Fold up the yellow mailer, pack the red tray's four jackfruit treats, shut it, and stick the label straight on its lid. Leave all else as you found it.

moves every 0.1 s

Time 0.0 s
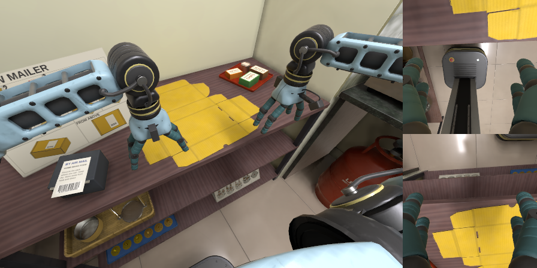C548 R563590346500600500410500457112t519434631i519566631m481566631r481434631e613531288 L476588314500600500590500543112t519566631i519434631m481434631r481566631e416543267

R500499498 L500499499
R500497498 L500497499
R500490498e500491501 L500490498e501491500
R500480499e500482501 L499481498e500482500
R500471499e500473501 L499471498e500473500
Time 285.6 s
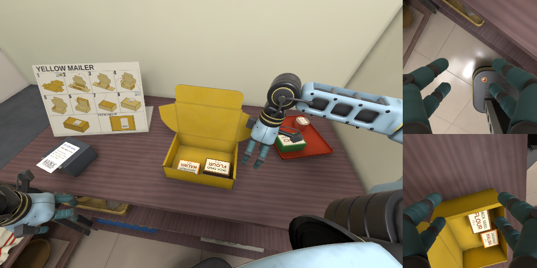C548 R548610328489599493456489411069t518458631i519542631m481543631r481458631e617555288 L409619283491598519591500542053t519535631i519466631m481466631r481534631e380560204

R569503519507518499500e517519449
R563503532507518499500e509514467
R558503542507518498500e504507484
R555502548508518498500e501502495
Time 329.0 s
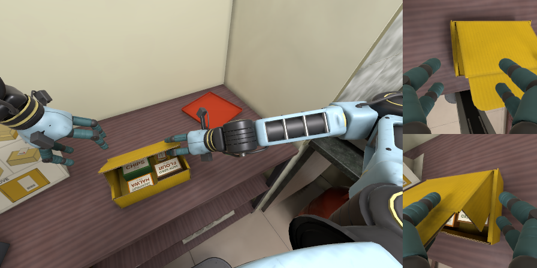C548 R487604332432563538572547551071t519456631i519544631m481545631r481457631e600557310 L434583314516596522589476539071t519544631i519456631m481456631r481544631e386550236

L559499527
L559501525
L553506516
L545512504
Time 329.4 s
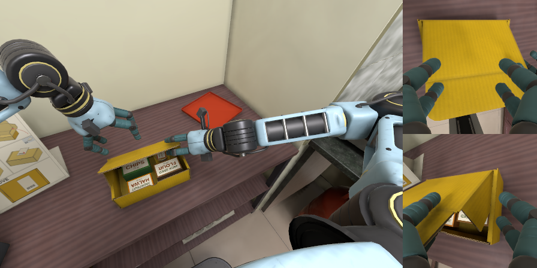C548 R487604332432563538572547551071t519456631i519544631m481545631r481457631e600557310 L452584321515596522589477539071t519544631i519456631m481456631r481544631e395549250

L531515493
R501499499 L518515488
R510498504 L508510490
R522498510 L503505494500500499500
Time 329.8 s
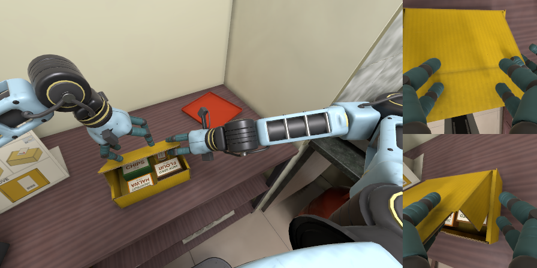C548 R488604332432563538572547551071t519456631i519544631m481545631r481457631e601557309 L458588319515596523589477539071t519544631i519456631m481456631r481544631e397551253

R536498518
R545498521 L501500498
R546498522
R541498519
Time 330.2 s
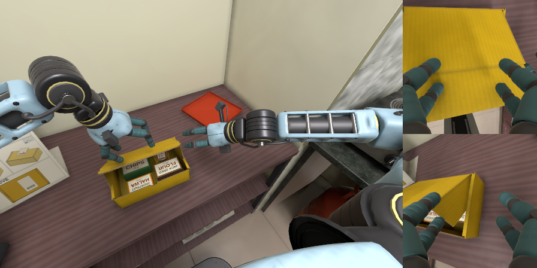C548 R500604338432563538572547552071t519456631i519544631m481545631r481457631e611555299 L458588319516596522589476539071t519544631i519456631m481455631r481544631e397551253

R527499513 Lm500501500
R514499506
hold
hold
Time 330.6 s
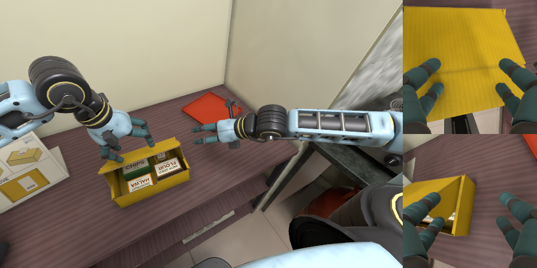C548 R507604342432563538572547551071t519456631i519544631m481545631r481457631e614555293 L458588319516596522589476539071t519544631i519456631m481456631r481544631e397551253

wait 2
L500508499
L501516499
L501525499
L501529501
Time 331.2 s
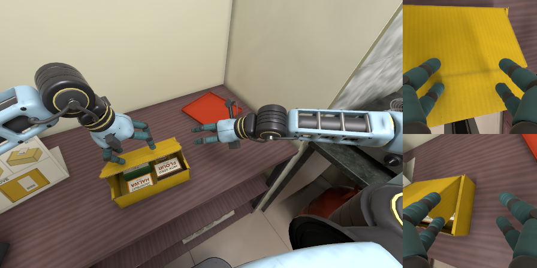C548 R507604342432563538572547551071t519456631i519544631m481545631r481457631e614555293 L458592319516596522589477539071t519544631i519456631m481456631r481544631e397552253

L499532503
L498532506
L498530507
L498528508
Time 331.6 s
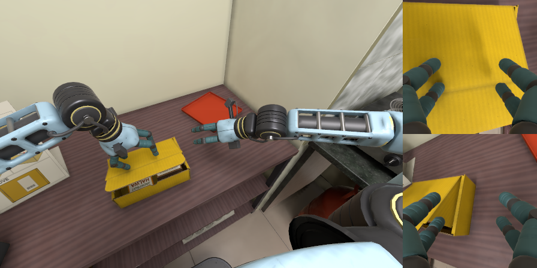C548 R507604342432563538572547551071t519456631i519544631m481545631r481457631e614555293 L458600320516596522589477539071t519544631i519456631m481457631r481544631e397557253

L497524510
R499499498500500499500t500494500i500506500m500505500r500493500 L496522511m500499500
R498499492499500495500t500482500i500518500m500517500r500481500 L495521514
R496498485497501490500i500519500m500518500r500481500 L495522516
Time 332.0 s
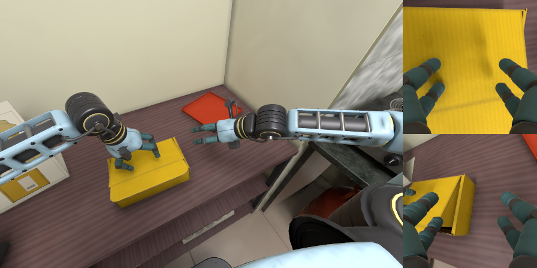C548 R507604342432563538572546551076t519453631i519546631m481546632r481454631e614555293 L457608324516596522589477539071t519544631i519456631m481457631r481544631e399560254

R493498477495501484500t500487499 L495522518
R490498473493502480500 L494521519m500498501
R489498471492501478500t500498500 L493520519
R488497469492501476500e464488542 L494519517e506507503
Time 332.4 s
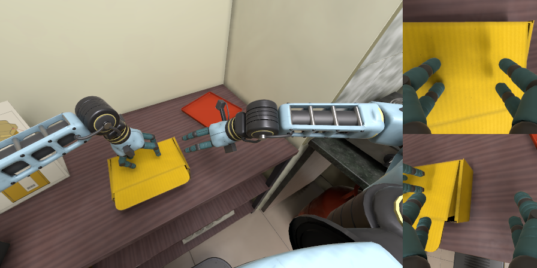C548 R505604334447577535581535548110t519437631i519563631m481563631r481437631e609554301 L456615330516596521589477539071t519544631i519456631m481456631r481544631e401562257

R490497466492501476500 L495514511e505503504
R491497462492502475500
R493497459492502475500
R494497459492502475500 Lm500498500
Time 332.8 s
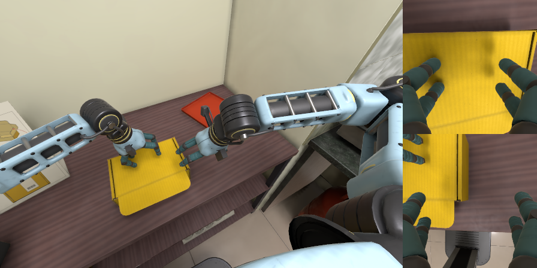C548 R503604325466590529588519544110t519437631i519564631m481563631r481437631e595550314 L455618333516596521589477539071t519544631i519456631m481456631r481544631e403563258

R492498462492501476500
R490500465491501476500e437483527
R487502468492501477500
R483504469492501479500
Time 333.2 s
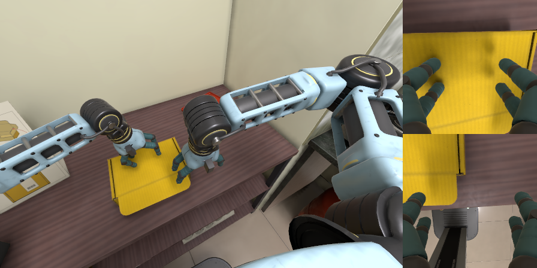C548 R501603311495598520591496542110t519437631i519564631m481563631r481437631e576545323 L455618333515596521589477540071t519544631i519456631m481456631r481544631e403563258

R475509469495501485500
R466514469
R459520470
R456522473 L500502500m500497501
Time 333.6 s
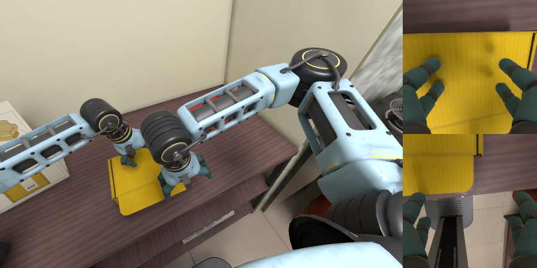C548 R494606303508598516590486542110t519437631i519564631m481563631r481437631e555544326 L455618333515596522589477539071t519544631i519456631m481457631r481544631e403563258

R458522477
R464519481
R476513488
hold
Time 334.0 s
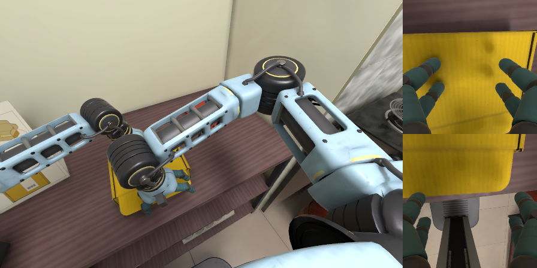C548 R481613296509598516590485541110t519437631i519564631m481563631r481437631e540548325 L455618333515596522589477539071t519544631i519456631m481456631r481544631e403563258

R496502498
Lm500496500
hold
hold
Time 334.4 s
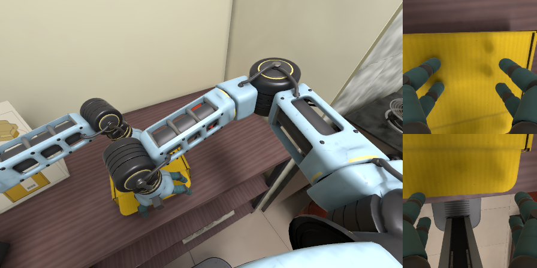C548 R479614295508598516590486542110t519437631i519564631m481563631r481437631e539548325 L455618333515596522589477539071t519544631i519456631m481456631r481544631e403563258

hold
hold
R500500500
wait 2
R499508499502500496500
R498517499504500492500
R498526499504500491500
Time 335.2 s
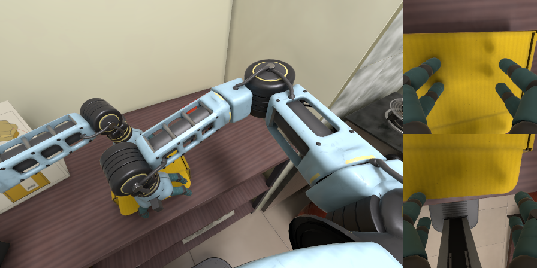C548 R479617295513598518589481541110t519437631i519564631m481563631r481437631e537549324 L455618333515596522589477539071t519544631i519456631m481456631r481544631e403563258

R498530500503499493500 Lm500497499
R499532502502498496500
R499532503500497498500
R502530500500497498500t499499500
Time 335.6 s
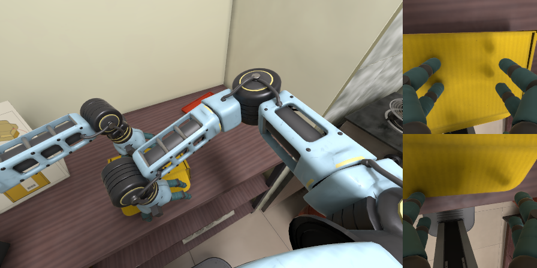C548 R478626296516597520587476543111t519436631i519564631m481563631r481437631e532553323 L455618333515596522589477539071t519544631i519456631m481456630r481544631e403563258

R504525495499497498500 L499502501
R504516494 L495496507m500497501
R503509495500499499500t500501501 L491491516501499499500
L485490529m500497501
